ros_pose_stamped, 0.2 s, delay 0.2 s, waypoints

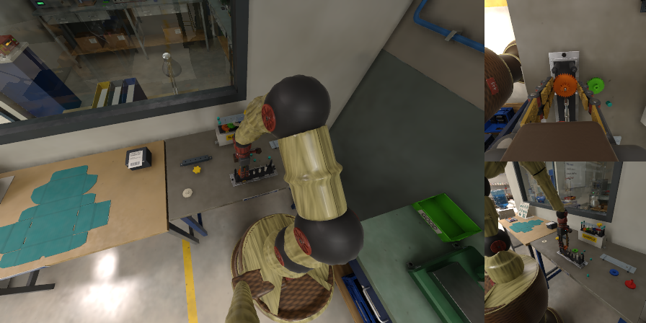R 471 28 89, 0 0 -100, 100 -3 0, 51. Base. Camera 42 170 891, 51 -17 -84, -31 -95 0
pose: {position: {x: 0.4707, y: 0.0280, z: 0.0889}, orientation: {x: 0.718, y: 0.696, z: -0.003, w: 0.000}}
gripper: {position: 0.0512}
base: {forward: 0.0000, left: 0.0000, turn_left: 0.000}

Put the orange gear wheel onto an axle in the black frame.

pose: {position: {x: 0.4711, y: 0.0282, z: 0.0486}, orientation: {x: 0.719, y: 0.695, z: 0.000, w: 0.004}}
gripper: {position: 0.0421}
base: {forward: 0.0006, left: 0.0003, turn_left: 0.000}
